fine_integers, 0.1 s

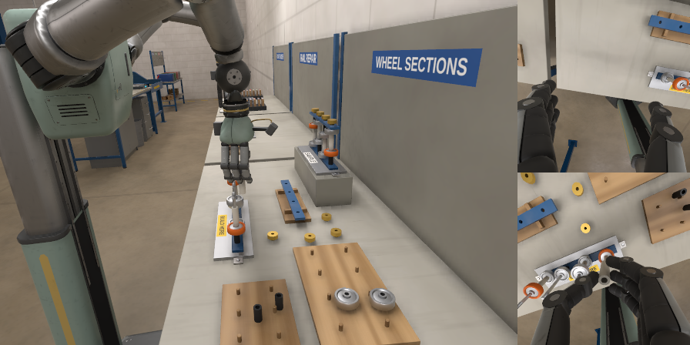R 407 -174 208, 1 -1 -100, -41 -91 0, 13, tips 0 -15 145, 23 12 146, 0 16 146, -23 14 146. L 425 331 301, 0 0 -100, 0 -100 0, 126, tips 0 76 145, 23 -74 147, 0 -74 147, -23 -74 147. Base. Camera 333 -915 488, 15 93 -35, 98 -17 -5
40699,-17388,20837,30680,-6505,174,1257,0,-1476,14452,2303,1208,14606,0,1551,14643,-2303,1381,14588,42497,33091,30148,-31393,-14,-78,12610,0,7574,14486,2303,-7404,14655,0,-7404,14655,-2303,-7404,14655,0,0,0

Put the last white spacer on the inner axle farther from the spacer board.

40858,-12168,22165,30906,-5515,137,0,0,-1214,14392,2303,1154,14612,0,1201,14544,-2303,1345,14599,42489,33065,30134,-31399,-16,-68,12610,0,7574,14486,2303,-7404,14655,0,-7404,14655,-2303,-7404,14655,-5,9,5
